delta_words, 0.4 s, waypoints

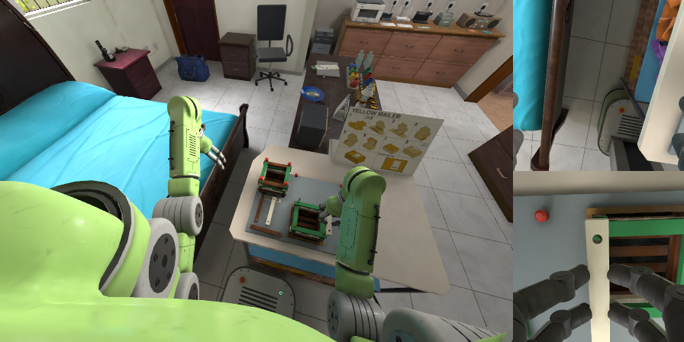R 279 634 230, 0 100 0, -97 0 26, 11, tips 18 -13 145, 18 14 146, -18 14 146, -18 -13 145. L -213 562 443, 0 100 0, 100 0 -9, 126, tips 18 74 147, 18 -74 147, -18 -74 147, -18 74 147. Base. Camera 776, 0 81 58, 100 0 0

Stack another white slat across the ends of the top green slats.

R left 2 down 28 away 1 tipaway 0 close 11t500515494i500478490m500478489r500522490 L right 0 tipaway 0
